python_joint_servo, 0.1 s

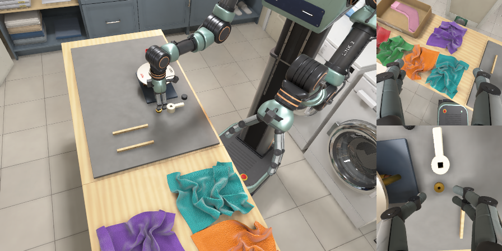R joints 17 2 78 2 -95 -65, 511 -252 77, 0 0 -100, 42 91 0, 49, tips 0 -33 145, 12 33 147, -12 33 147. L joints 24 0 113 0 -102 90, 603 240 349, 58 0 -82, 0 -100 0, 126, tips 0 75 145, 12 -74 147, -12 -74 147. Torso joints 861. Base. Camera 1025 380 933, -47 -41 -78, -72 69 7
right.servo_j([0.296, 0.036, 1.370, 0.037, -1.664, -1.140])
right.gripper.move(0.049)
right.move_thumb(0.000, -0.033, 0.145)
right.move_index(0.012, 0.033, 0.147)
right.move_middle(-0.012, 0.033, 0.147)
left.servo_j([0.419, 0.006, 1.976, 0.005, -1.775, 1.573])
left.gripper.move(0.126)
left.move_thumb(0.000, 0.075, 0.145)
left.move_index(0.012, -0.074, 0.147)
left.move_middle(-0.012, -0.074, 0.147)
torso.move(0.861)
base.move(0.000, 0.000, 0.000)

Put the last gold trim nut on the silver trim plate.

right.servo_j([0.299, 0.032, 1.314, 0.030, -1.613, -1.171])
right.gripper.move(0.050)
right.move_thumb(0.000, -0.034, 0.145)
